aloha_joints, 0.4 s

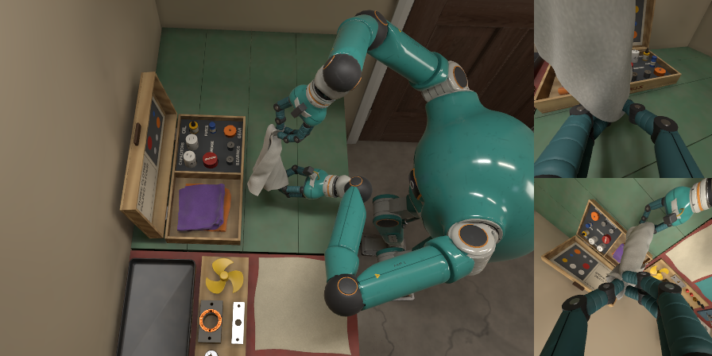R joints 157 38 -71 67 95 -108 -70, 550 11 1156, 42 -1 -91, -63 72 -30, 0, tips 0 -7 143, 12 7 144, -12 8 144. L joints 117 53 -87 135 -161 83 9, 539 -4 863, 85 -31 -43, -35 -94 0, 0, tips 0 6 147, 12 -7 148, -12 -6 148. Torso joints 312. Base. Camera 615 608 2126, -3 -44 -90, -100 -2 4
[2.041, 0.931, -1.517, 2.349, -2.816, 1.446, 0.161, 0.00, 0.000, 0.006, 0.147, 0.012, -0.007, 0.148, -0.012, -0.006, 0.148, 2.744, 0.661, -1.232, 1.166, 1.664, -1.877, -1.224, 0.00, 0.000, -0.007, 0.143, 0.012, 0.007, 0.144, -0.012, 0.008, 0.144, 0.312, 0.000, 0.000, 0.000]

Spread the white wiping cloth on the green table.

[2.041, 0.931, -1.517, 2.349, -2.816, 1.446, 0.161, 0.00, 0.000, -0.025, 0.125, 0.012, 0.020, 0.133, -0.012, 0.020, 0.133, 2.744, 0.661, -1.232, 1.166, 1.664, -1.877, -1.224, 0.00, 0.000, 0.019, 0.127, 0.012, -0.013, 0.133, -0.012, -0.012, 0.134, 0.312, 0.000, 0.000, 0.000]
